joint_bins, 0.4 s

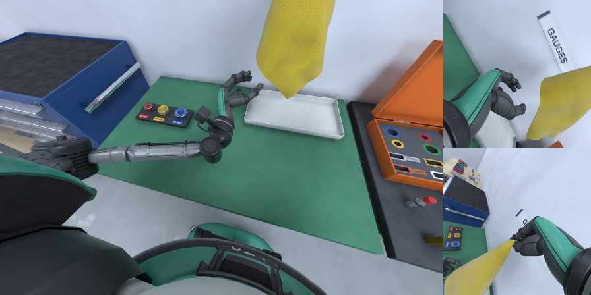R joints 117 23 -51 63 100 -77 -11, 561 -19 568, 22 38 -90, 45 78 44, 0, tips 15 47 123, 25 53 127, 5 37 120, -10 43 56, -22 42 51. L joints 47 47 -74 126 127 66 14, 514 50 224, 68 -69 25, -71 -70 0, 38, tips 15 -20 124, 23 -73 125, 6 -73 125, -10 -40 66, -22 -39 60. Torso joints 228. Base. Head 16 49. Camera 135 21 466, 52 18 -83, 27 -96 -4

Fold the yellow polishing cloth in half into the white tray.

128 128 128 128 128 128 128 0 128 128 128 128 128 128 128 128 128 128 128 128 128 128 128 128 128 128 128 128 128 128 101 128 128 128 128 128 128 128 128 128 128 128 128 128 128 128 128 128 128 128 128 128
